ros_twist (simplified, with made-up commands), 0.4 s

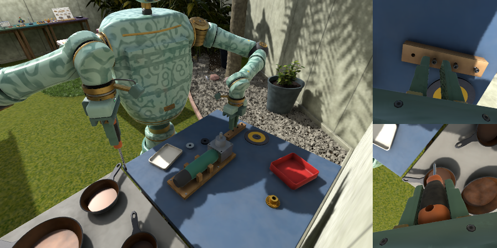R 399 -308 271, -1 -3 -100, 88 -47 1, 30. L 373 198 50, 0 0 -100, -12 99 0, 17. Base. Camera 839 -375 585, -67 45 -58, 59 81 -5

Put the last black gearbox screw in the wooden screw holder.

right_twist: {linear: {x: 0.000, y: 0.000, z: 0.000}, angular: {x: 0.00, y: 0.00, z: 0.00}}
right_gripper: {position: 0.000}
left_twist: {linear: {x: 0.029, y: -0.099, z: 0.077}, angular: {x: 0.00, y: 0.00, z: 0.00}}
left_gripper: {position: 0.017}
cmd_vel: {linear: {x: 0.000, y: 0.000}, angular: {z: 0.000}}
